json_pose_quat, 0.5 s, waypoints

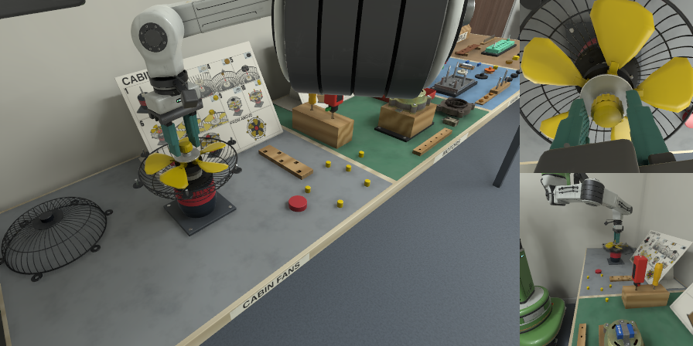R 750 -15 183, 0 0 -100, 10 -100 0, 38. Base. Camera 175 215 531, 65 -48 -59, -63 -78 -7
{"arm": {"position": [0.750, -0.015, 0.183], "rotation": [0.001, -0.999, -0.050, -0.001], "gripper": 0.038}, "base": [0.000, 0.000, 0.000]}

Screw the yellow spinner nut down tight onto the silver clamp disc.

{"arm": {"position": [0.750, -0.015, 0.184], "rotation": [0.001, -0.975, -0.221, -0.001], "gripper": 0.020}}
